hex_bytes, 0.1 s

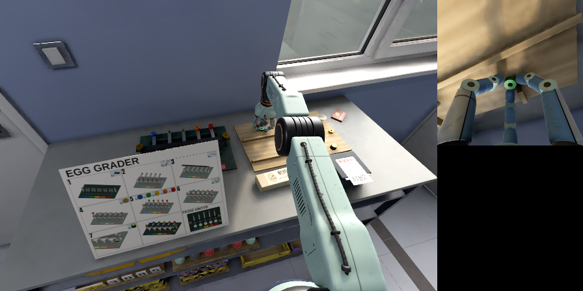R 204 680 726, 0 100 4, -76 -3 65, 25, tips 0 -21 147, 18 10 147, -18 11 146. Base. Head -15 48. Camera 704, 0 74 67, 100 0 0

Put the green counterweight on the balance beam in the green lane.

8017FE805800800800E1780080F8007EE7F78008157F5800800800800800800
